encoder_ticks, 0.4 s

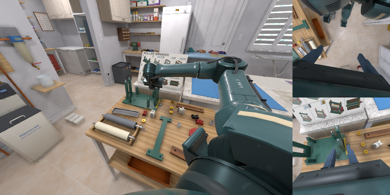R joints 113 66 -116 104 -123 87 97, 509 -463 192, 34 -55 -76, -85 -53 0, 33. L joints 153 38 -101 112 -33 99 -106, 261 125 418, 0 0 -100, 0 100 0, 110. Torso joints 382. Base. Head -39 34. Camera 99 -55 508, 64 -51 -57, -62 -78 0
3330,2802,729,3234,647,3040,3157,33,3793,2479,899,3327,1668,3170,842,110,382,0,0,2048,1609,2440

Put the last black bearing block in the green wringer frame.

3382,3105,752,3383,618,2885,2765,33,3793,2480,899,3327,1667,3170,841,110,382,0,0,2048,1609,2440
